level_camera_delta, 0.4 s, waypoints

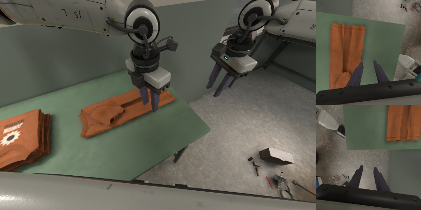R 235 327 338, 2 100 5, -35 -4 94, 40. L -29 326 256, 0 100 1, 72 1 -69, 40. Base. Head 5 52. Camera 1237, 0 79 62, 100 0 0

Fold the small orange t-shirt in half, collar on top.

R473511504511445494500 L487511562503459499500 B500500500 E499500
